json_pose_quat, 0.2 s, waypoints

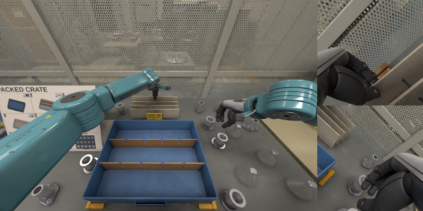R 438 -260 1015, 0 0 -100, 100 0 0, 16, tips 15 31 124, 24 62 125, 6 62 125. L 703 24 943, 5 0 -100, -100 0 -5, 0, tips 15 -42 124, 24 -55 126, 6 -55 125. Base. Head 0 41. Camera 160 0 1350, 75 0 -66, 0 -100 0
{"right": {"position": [0.438, -0.260, 1.015], "rotation": [0.001, -0.707, -0.707, 0.001], "gripper": 0.016, "thumb": [0.015, 0.031, 0.124], "index": [0.024, 0.062, 0.125], "middle": [0.006, 0.062, 0.125]}, "left": {"position": [0.703, 0.024, 0.943], "rotation": [0.018, -0.706, 0.708, -0.016], "gripper": 0.000, "thumb": [0.015, -0.042, 0.124], "index": [0.024, -0.055, 0.126], "middle": [0.006, -0.055, 0.125]}, "base": [0.000, 0.000, 0.000], "head": [0.001, 0.722]}

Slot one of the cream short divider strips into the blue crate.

{"left": {"position": [0.702, 0.024, 0.988], "thumb": [0.017, -0.062, 0.115], "index": [0.021, -0.044, 0.121], "middle": [0.005, -0.046, 0.120]}}
